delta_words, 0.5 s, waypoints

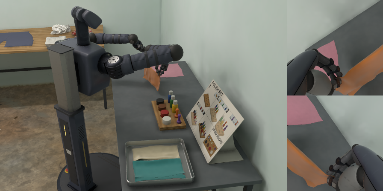R 106 904 1855, -3 100 -1, 82 3 57, 0, tips 17 33 124, 24 46 124, 6 43 124, -10 43 56, -22 42 51. L 19 905 2031, 0 100 0, -95 -1 -31, 0, tips 16 -41 122, 24 -53 124, 6 -53 124, -10 -43 56, -22 -42 51. Base. Camera 1070, -1 50 86, 100 1 0

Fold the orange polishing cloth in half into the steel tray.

R left 12 up 24 away 3 tipaway 1 tipright 2t500517494i496493496m499494496r500500500l500500500 L left 13 up 23 away 3 tipaway 0t502486494i498507497m500506497r500500500l500500500 B500500500
